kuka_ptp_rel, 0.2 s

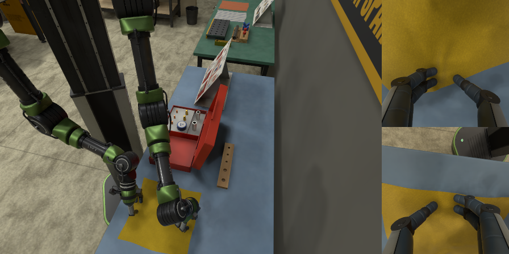R joints -50 4 74 -41 -65 -96, 408 65 17, 3 5 -100, -94 33 -1, 29, tips 0 -23 145, 12 24 146, -12 22 147. L joints -3 22 49 -34 -95 -53, 536 259 17, 1 2 -100, -49 87 1, 29, tips 0 23 145, 12 -23 146, -12 -22 146. Torso joints 835. Base. Camera 854 172 947, -65 20 -74, 29 96 0

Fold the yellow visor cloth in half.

R: GRIP(21.4)
R: SET_thumb({thumb_x 0.0, thumb_y 2.7, thumb_z 0.0})
R: SET_index({index_x 0.0, index_y -1.6, index_z 0.0})
R: SET_middle({middle_x 0.0, middle_y -2.5, middle_z 0.0})
L: GRIP(22.3)
L: SET_thumb({thumb_x 0.0, thumb_y -1.5, thumb_z 0.0})
L: SET_index({index_x 0.0, index_y 1.5, index_z -0.1})
L: SET_middle({middle_x 0.0, middle_y 1.5, middle_z -0.1})
